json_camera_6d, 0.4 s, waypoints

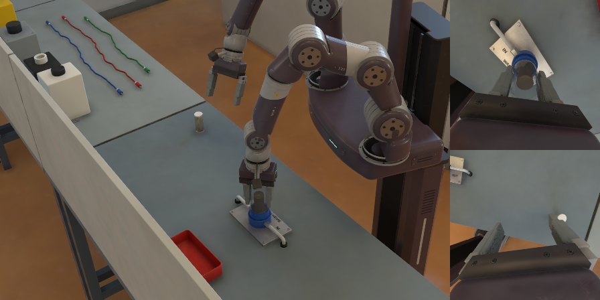R -5 -170 2018, -21 94 28, -83 -32 46, 94. L 95 139 1749, 6 80 60, -97 -11 23, 51. Base. Camera 2082, -7 -79 -60
{"right": {"position": [-0.005, -0.170, 2.018], "rotation": [-0.524, 0.139, -0.840, -0.826, -0.322, 0.462], "gripper": 0.094}, "left": {"position": [0.095, 0.139, 1.749], "rotation": [-0.249, 0.596, -0.763, -0.967, -0.107, 0.231], "gripper": 0.051}, "base": [0.000, 0.000, 0.000]}

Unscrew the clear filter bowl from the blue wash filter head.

{"right": {"position": [0.002, -0.138, 1.986], "rotation": [-0.473, 0.095, -0.876, -0.859, -0.272, 0.434], "gripper": 0.058}, "left": {"position": [0.097, 0.139, 1.749], "rotation": [0.345, 0.553, -0.759, -0.937, 0.251, -0.243], "gripper": 0.040}, "base": [0.000, 0.000, 0.000]}
